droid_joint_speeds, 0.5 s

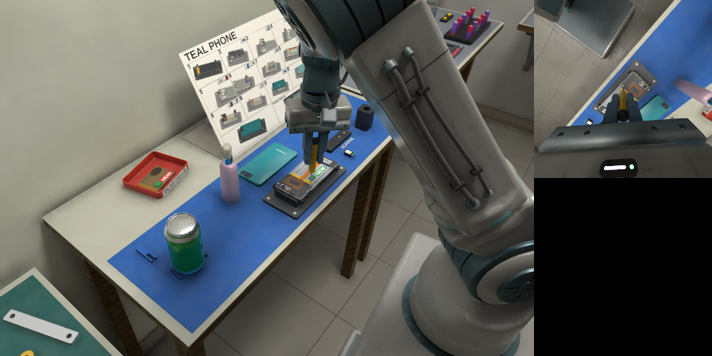R joints -40 35 -80 129 46 54 160, 390 -146 852, 0 2 -100, 75 67 1, 14. Torso joints 406. Base. Camera 120 431 1359, 41 -62 -67, -84 -55 0

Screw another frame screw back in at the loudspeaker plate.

[0.36, -0.19, 0.26, -0.18, -0.29, -0.04, -0.90, 1.00, 0.000, 0.000, 0.000, 0.000]
